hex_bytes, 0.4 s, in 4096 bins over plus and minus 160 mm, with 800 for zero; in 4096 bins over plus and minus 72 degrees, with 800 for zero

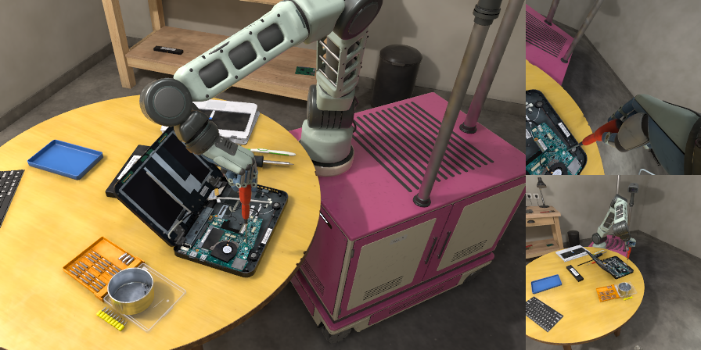R -40 566 615, 9 99 -8, 99 -10 -13, 3, tips 14 33 104, 16 62 108, 5 34 54, -8 32 49, -18 32 45. Camera 1523, 0 66 75, 100 0 0

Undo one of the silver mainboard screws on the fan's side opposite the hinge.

8017F07F77F1802800FFF800800800800800800800800800800800800800800800
